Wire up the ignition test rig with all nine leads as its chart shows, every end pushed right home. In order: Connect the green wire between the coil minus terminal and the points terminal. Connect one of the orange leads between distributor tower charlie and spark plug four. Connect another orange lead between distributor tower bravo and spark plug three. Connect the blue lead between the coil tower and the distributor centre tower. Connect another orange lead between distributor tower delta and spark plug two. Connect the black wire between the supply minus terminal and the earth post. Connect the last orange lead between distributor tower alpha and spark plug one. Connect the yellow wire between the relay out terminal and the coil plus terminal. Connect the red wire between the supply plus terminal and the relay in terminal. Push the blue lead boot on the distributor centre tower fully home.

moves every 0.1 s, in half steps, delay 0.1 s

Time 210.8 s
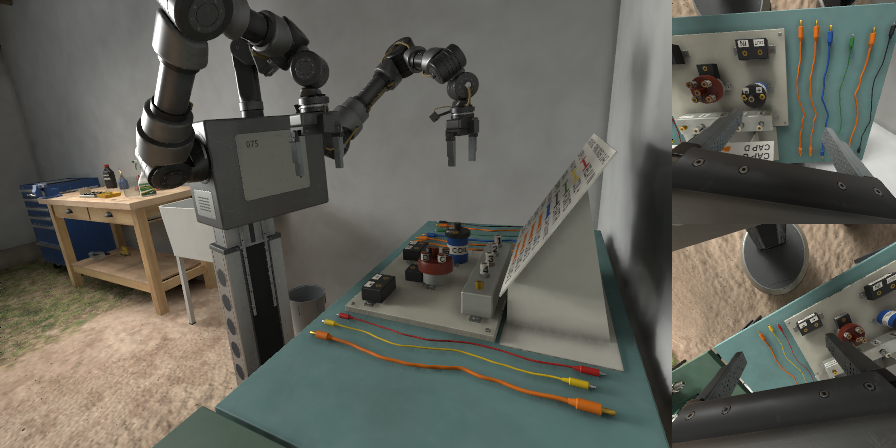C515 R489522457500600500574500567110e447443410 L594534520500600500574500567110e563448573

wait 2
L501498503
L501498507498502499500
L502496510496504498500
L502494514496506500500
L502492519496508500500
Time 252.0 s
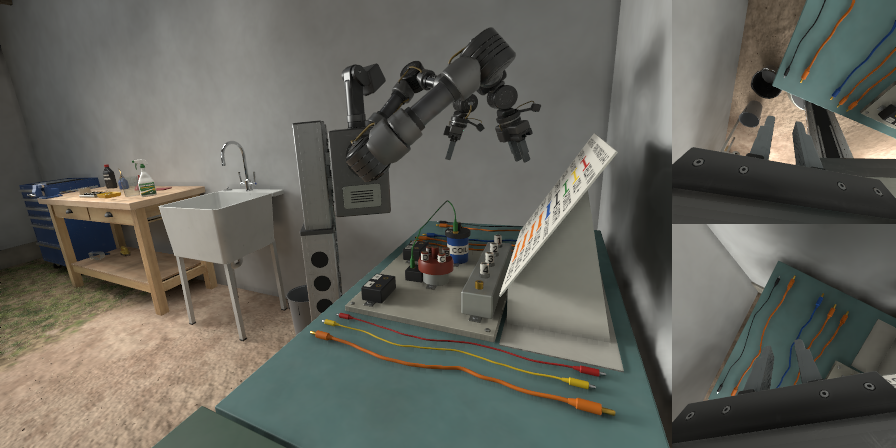C515 R654540541538592505513500401030e596466485 L611541611472595511464500407026e590455652

R613552488501528478500 L496560474504512511500
R606564493498526479500 L499572469503510508500
R597578500498528479500 L499582464503510508500
R588588505498528481500 L498592462503512508500
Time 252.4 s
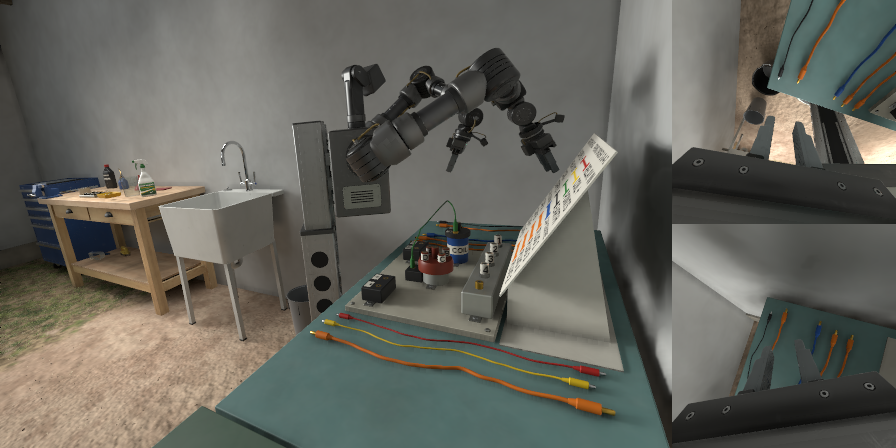C515 R677551539550586496493500400030e604476494 L611554606466593516457500410026e598462645

R574598507498526481500 L498600462504512506500
R563604507498524481500 L498606462504510506500e547568436
R548604506497522483500 L496604470504508506500
R537598506497518488500e519596550 L492598479502508505500
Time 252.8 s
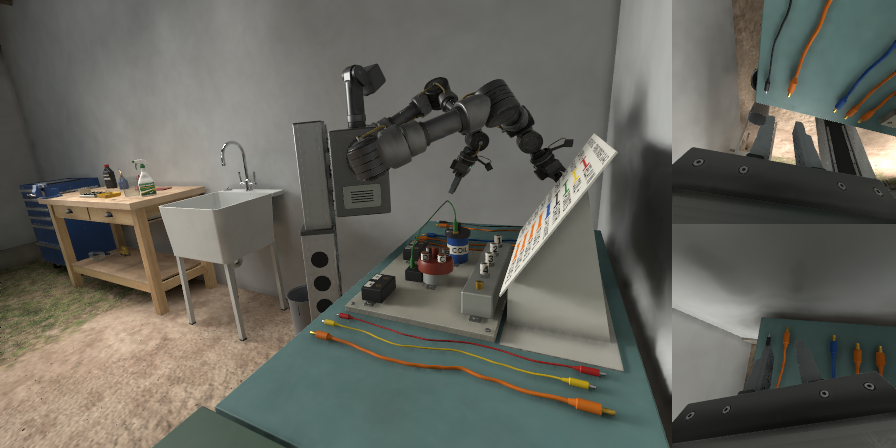C515 R692571540558580484474500403030e612493507 L610574598462590522450500413026e609475633

R524586504497512492500 L486582492501506503500
R517574501498506495500 L481566502
R512554499 L479544508
R509536500499500497500 L481528509
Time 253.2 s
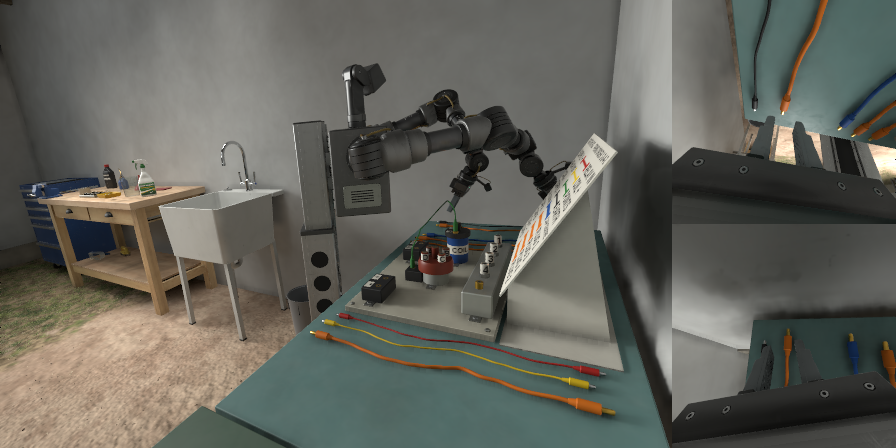C515 R697588540561577479467500406030e614510516 L607591597461589524447500415026e615488627

R506522501 L484516506
R504514500 L489510506
R503508499e501514494
R500504500e501514489
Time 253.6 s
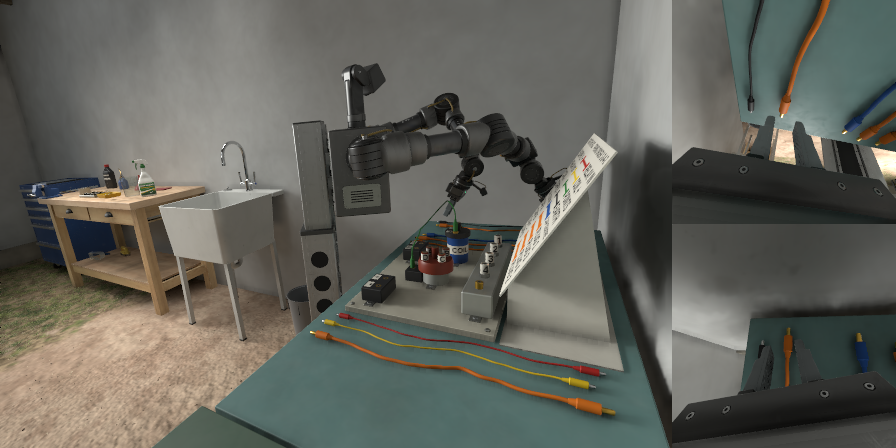C515 R698593540561576478467500406030e615515517 L604594598462589524447500415026e616491629

hold
L498500499
hold
hold
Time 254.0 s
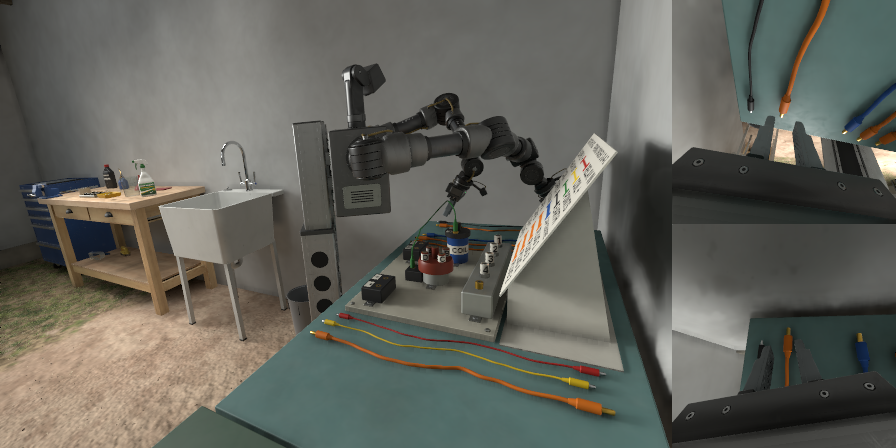C515 R698593540561576478467500406030e615517516 L604594598462589524447500415026e616491629

hold
R510516493500500496500 L496516505511500518500
R521534488498500490500 L490532508520498533500
R526546486496500489500 L490542508523496537500
R523544488497500492500 L490540507519496531500
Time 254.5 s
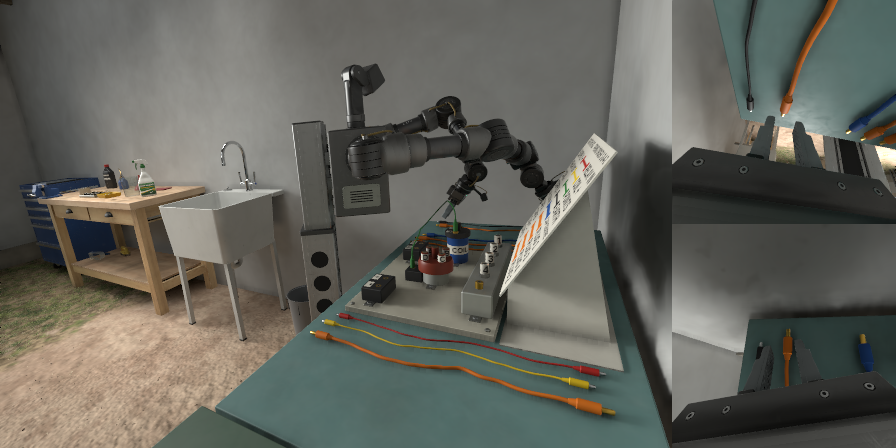C515 R700596539564574478467500406030e615520516 L603597599452582529448499415026e617497623

R511536496498500495500e498540505 L493534506513498519500
R503530499e498536499 L494528504
R500522500 L497520501
R501516498501500498470 L500516500500500500474
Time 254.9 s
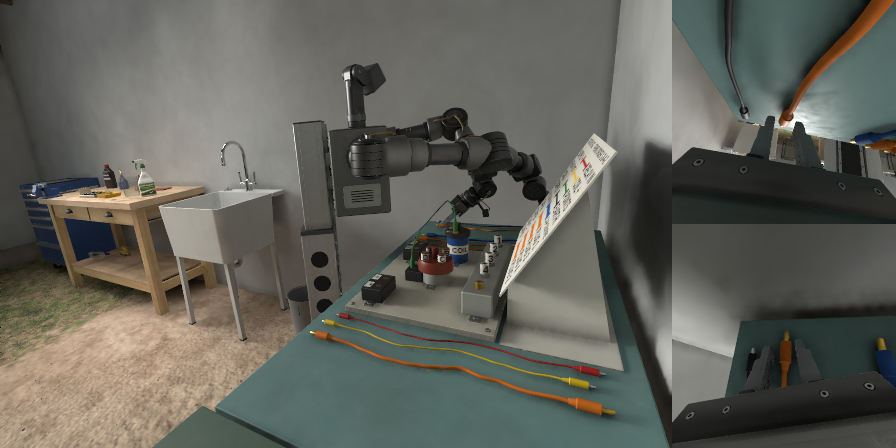C515 R703604538566571477467500406030e614528518 L602604600439571536449500414026e618507612

hold
hold
hold
hold
